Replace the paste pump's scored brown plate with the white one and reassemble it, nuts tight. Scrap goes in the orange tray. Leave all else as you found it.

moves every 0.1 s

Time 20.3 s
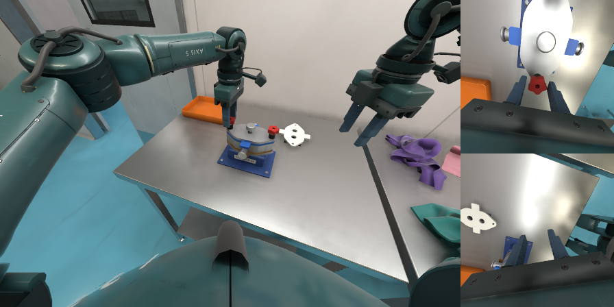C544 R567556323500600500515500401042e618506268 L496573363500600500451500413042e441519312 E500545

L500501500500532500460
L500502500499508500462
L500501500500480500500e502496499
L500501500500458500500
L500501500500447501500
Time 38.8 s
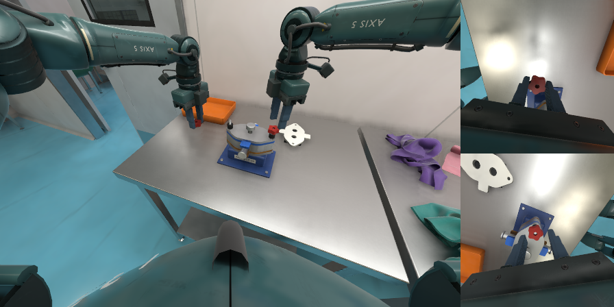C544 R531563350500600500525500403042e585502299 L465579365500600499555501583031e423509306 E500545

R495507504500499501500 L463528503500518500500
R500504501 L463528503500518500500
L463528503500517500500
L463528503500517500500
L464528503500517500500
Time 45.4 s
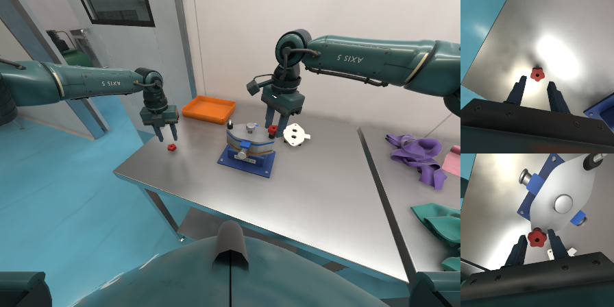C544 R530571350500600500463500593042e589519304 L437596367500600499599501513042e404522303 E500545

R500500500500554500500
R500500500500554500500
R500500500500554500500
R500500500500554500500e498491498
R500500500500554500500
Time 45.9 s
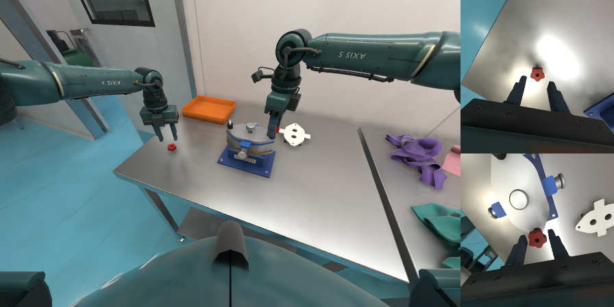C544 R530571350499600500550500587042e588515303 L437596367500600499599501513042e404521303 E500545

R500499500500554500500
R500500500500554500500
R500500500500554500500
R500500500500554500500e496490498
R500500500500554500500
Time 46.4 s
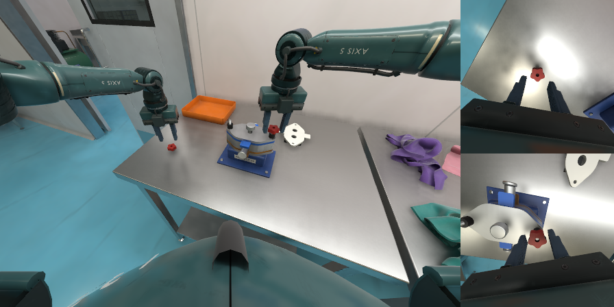C544 R530571351500600501600500495042e587511302 L437596367500600499599501513042e404521303 E500545

R500500500500554500500
R500500500499550500460
R500500500500532500460
R500501500500508500460
R500501500500479500500
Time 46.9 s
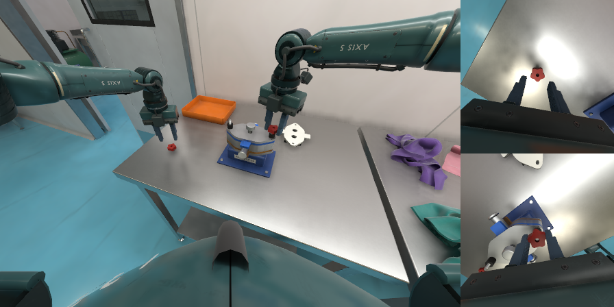C544 R530571351500600501575501434032e586508301 L437596367500600499599501513042e404521303 E500545

R500501500500457500500e502505502
R500501500500448500500
R500501500500446500500
R500501500500446500500
R500501500500446500500
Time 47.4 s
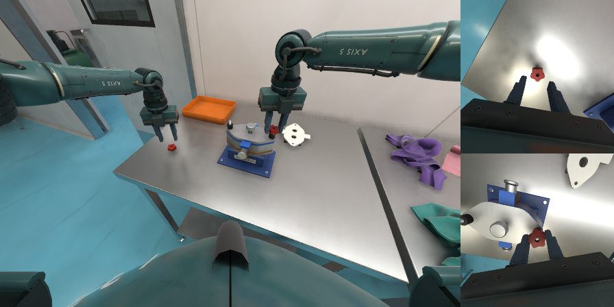C544 R530571351500600501598500518031e588512303 L437596367500600499599501513042e404522303 E500545

R500501500500446500500
R500501500500446500500e501507502
R500501500500446500500
R500501500500446500500
R500501500500445500500
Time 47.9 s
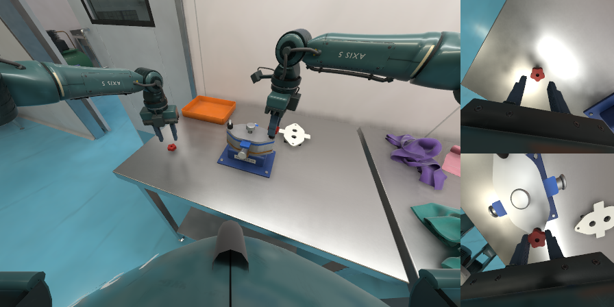C544 R530571351500600500538500593031e589516304 L437596367500600499599501513042e404522303 E500545

R500501500500446500500e501505501
R500501500500446500500
R500501500500447500500
R500501500500446500500
R500501500500446501500
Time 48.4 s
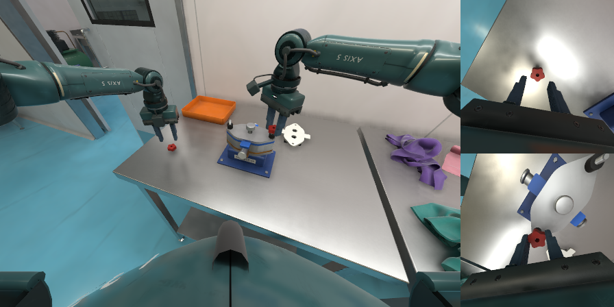C544 R530571351500600500443500582031e589520305 L437596367500600499599501513042e404522303 E500545

R500501500500446501500e502504500
R500501500500446501500
R500501500500445501500
R500501500500446501500
R501501500500446501500
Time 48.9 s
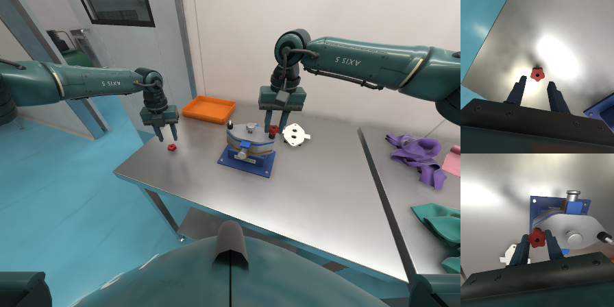C544 R530571351501600500400501496031e589522305 L437596367500600499599501513042e404522303 E500545

R501501500500450501500
R501501500500468501500
R501501500500488501500
hold
hold
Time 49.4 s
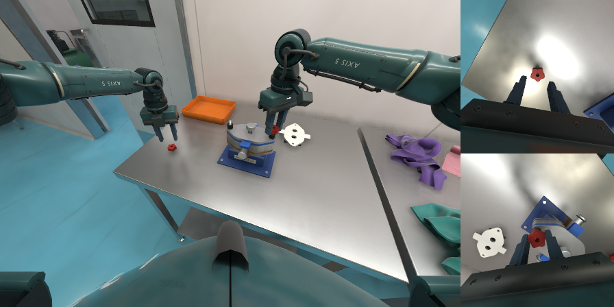C544 R530571351501600500414501449031e589524305 L437596367500600499599501513042e404522303 E500545

R501500500500501500511
R501500500500504500500
R500500500500523501500e500495499
R499499500500543501500
R499499500500552500500
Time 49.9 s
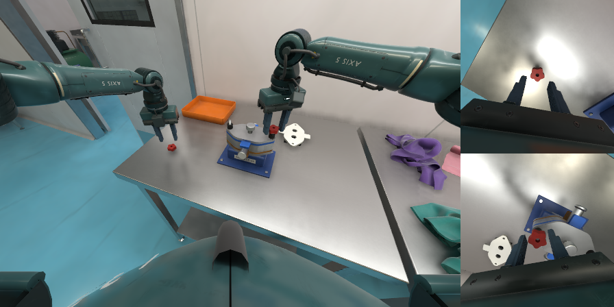C544 R530571350501600500402500480042e589522305 L437596367500600499599501513042e404522303 E500545

R500500500500553500500
R500500500500554500500e500494498
R500500500500554500500
R499500500500555500500
R500500500500554500500
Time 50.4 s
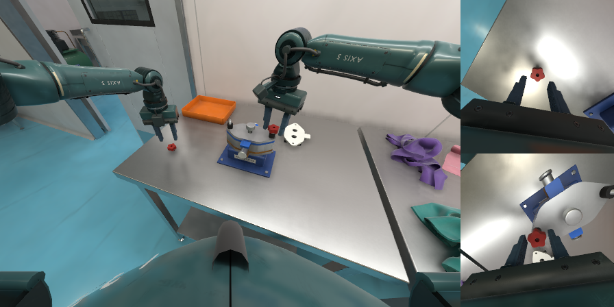C544 R530570351500600500430500571042e589520305 L437596367500600499599501513042e404521303 E500545

R500500500500554500500e500493498
R500500500500554501500
R500500500500554500500
R500500500500553500500
R499500500500553500500e499490497
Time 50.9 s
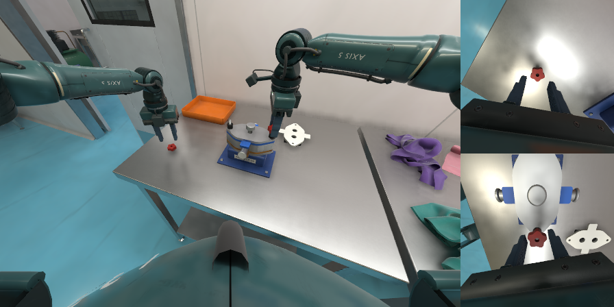C544 R530571351500600500522500598042e589517304 L437596367500600499599501513042e404521303 E500545

R500500500500554500500
R500500500500555500500
R500500500500554500500
R500500500500554500500
R500500500500554500500e497491498
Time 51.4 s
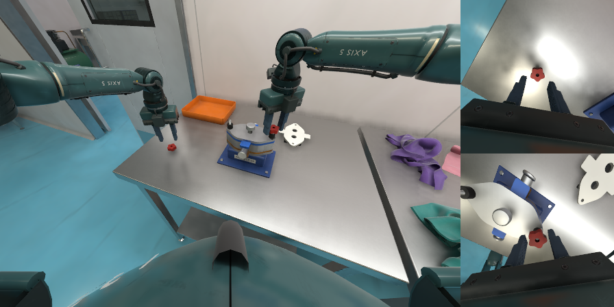C544 R530571351500600501590500543042e588513303 L437596367500600499599501513042e404522303 E500545

R500500500500554500500
R500500500500554500500
R500500500500554500500
R500500500500550500460e495490498
R500501500499532500460
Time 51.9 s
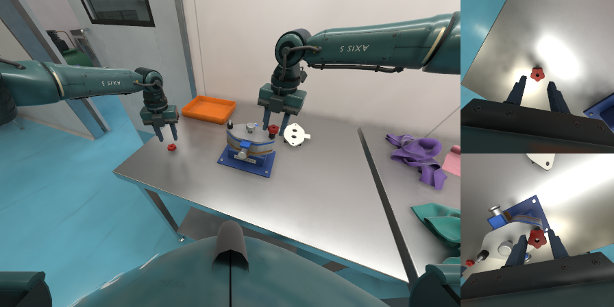C544 R530571351500600501585500448042e586508301 L437596367500600499599501513042e404522303 E500545

R500500500500508500463
R500501500500479500500
R500501500500457500500
R500501500500448500500
R500501500500446500500
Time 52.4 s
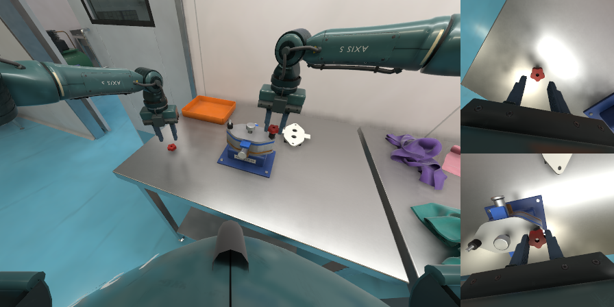C544 R530571351500600501595500468031e587510302 L437596367500600499599501513042e404521303 E500545

R500501500500446500500
R500501500500446500500
R500501500500445500500e502505501
R500501500500446500500
R500501500500446500500
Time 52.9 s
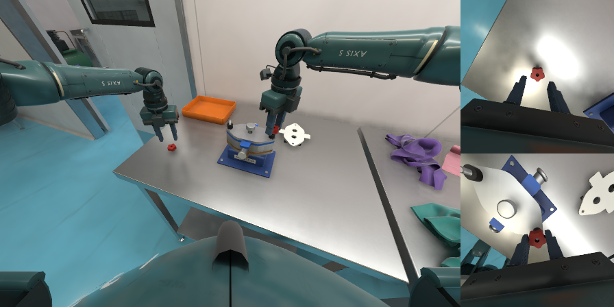C544 R530571351500600500578500563031e588514303 L437596367500600499599501513042e404521303 E500545

R500501500500446500500
R500501500500445500500
R500501500500446500500
R500501500500446500500
R500500500500446500500e500503501
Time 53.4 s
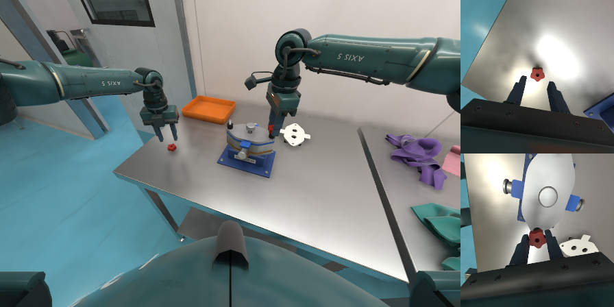C544 R530571351500600500489500599031e589519304 L437596367500600499599501513042e404522303 E500545

R500501500500446500500
R500501500500446500500
R500501500500446500500
R500501500500446500500
R500501500500445500500
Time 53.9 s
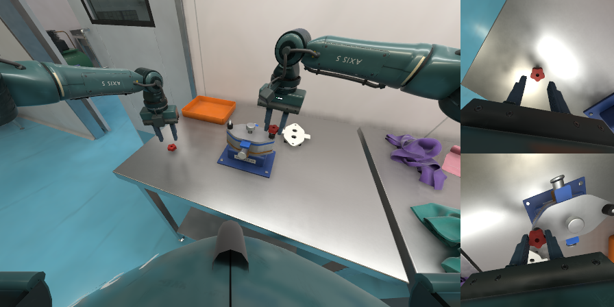C544 R530571351500600500411500545031e589521305 L437596367500600499599501513042e404522303 E500545

R501500500500446500500
R501500500500446500500e501502500
R501500500500450500500
R501500500500468500500
R501501500500488500500
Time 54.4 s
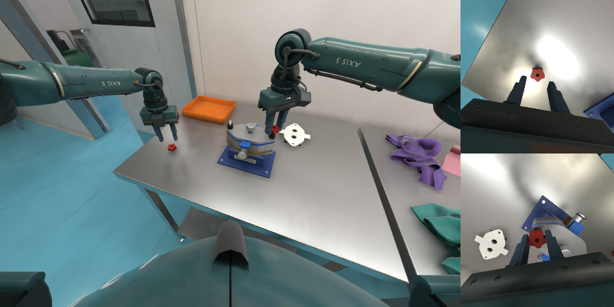C544 R530571350501600500413501451031e589523305 L437596367500600499599501513042e404522303 E500545

hold
hold
R501500500500501500511
R501499500500504500500
R500499500500523500500
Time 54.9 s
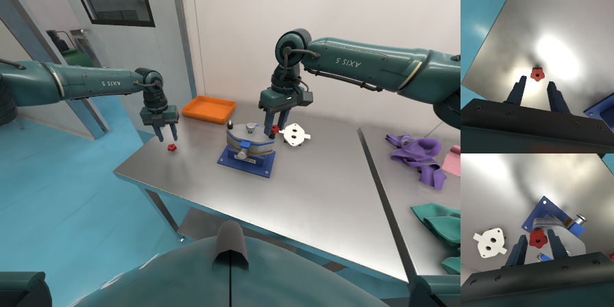C544 R530571350501600500413501451042e589523305 L437596367500600499599501513042e404522303 E500545

R499499500500543500500
R499500500500552500500e499494499
R500500500500554500500
R500500500500555500500
R500500500500554500500
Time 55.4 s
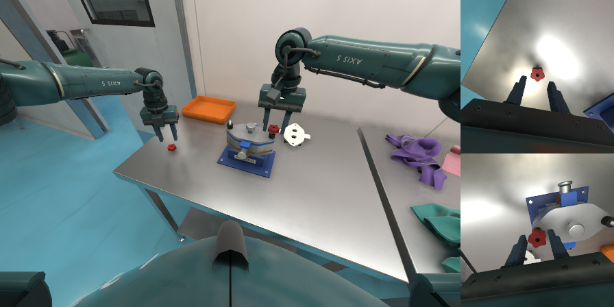C544 R530571350500600500408500539042e589521305 L437596367500600499599501513042e404522303 E500545

R499500500500554500500e500493498
R499500500500554500500
R500500500500554500500
R500500500500555501500
R500500500500554500500e500492497
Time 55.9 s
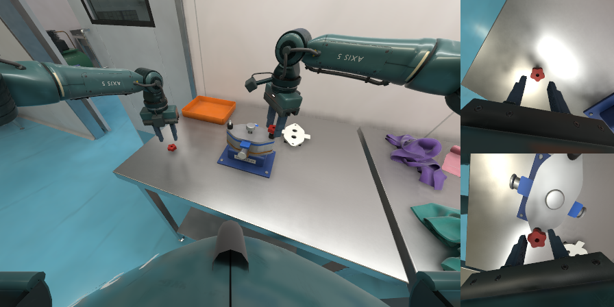C544 R530571351500600500483500599042e589519304 L437596367500600499599501513042e404522303 E500545

R500500500500554500500
R500500500500554500500
R500500500500555500500
R500500500500554500500e498491498
R500500500500554500500
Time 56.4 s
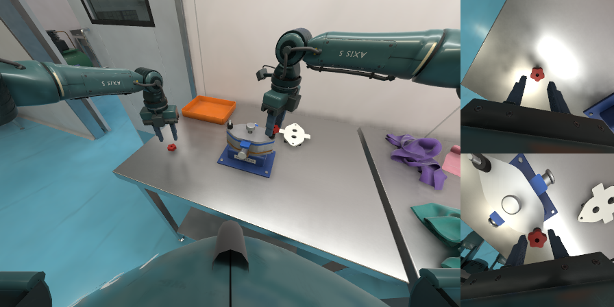C544 R530571351500600501574500567042e588514303 L437596367500600499599501513042e404522303 E500545

R500500500500554500500
R500500500500554500500
R500499500500554500500e497490497
R500500500500554500500
R500500500500554500500
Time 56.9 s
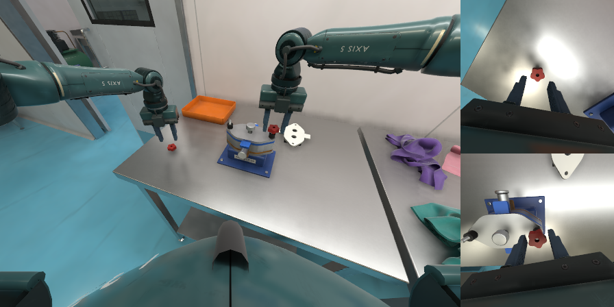C544 R530570351500600501596500473042e587510302 L437596367500600499599501513042e404522303 E500545

R500500500499550500460
R500501500500532500460
R500501500500509500460
R500501500500480500467
R500501500500457500500
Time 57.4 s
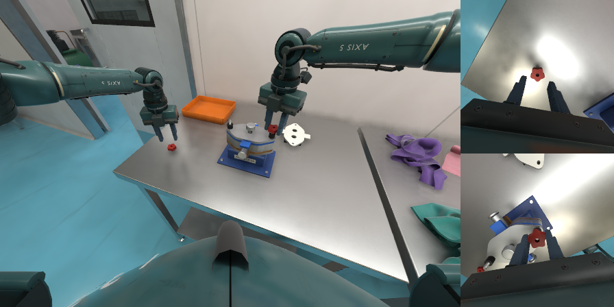C544 R530571351500600501581500441032e586509302 L437596367500600499599501513042e404521303 E500545

R500501500500447500500e503506501
R500500500500446500500
R500501500500446500500
R500501500500446500500
R500501500500445500500
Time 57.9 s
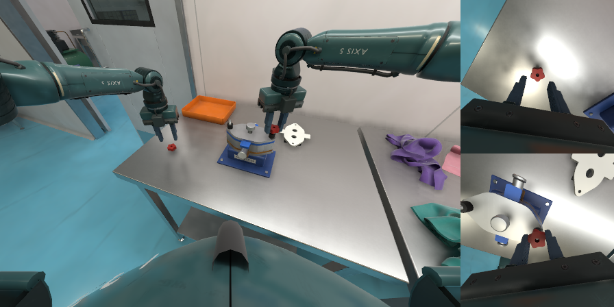C544 R530571351500600501594500535031e588513303 L437596367500600499599501513042e404521303 E500545

R500500500500446500500
R500500500500445500500
R500500500500445500500e501505501
R500500500500445500500
R500500500500445500500
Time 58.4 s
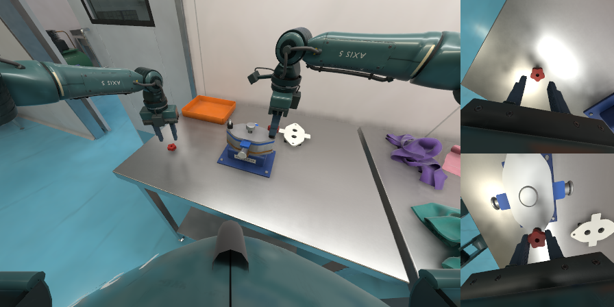C544 R530570350500600500520500598031e589516304 L437596367500600499599501513042e404521303 E500545

R500500500500445500500
R500500500500446500500
R500500500500446500500e500502501
R500500500500446500500
R500500500500446500500
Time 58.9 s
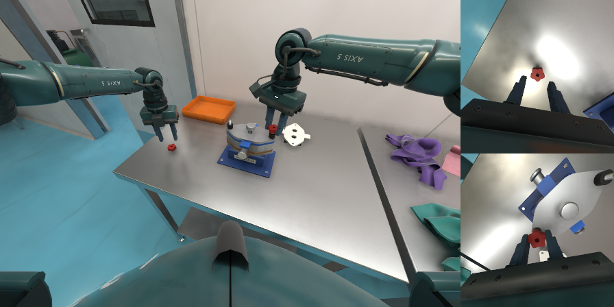C544 R530571351500600500428500570031e589520304 L437596367500600499599501513042e404522303 E500545

R500500500500445500500
R501500500500445500500
R501500500500446500500
R501500500500447500500
R501500500500449500500
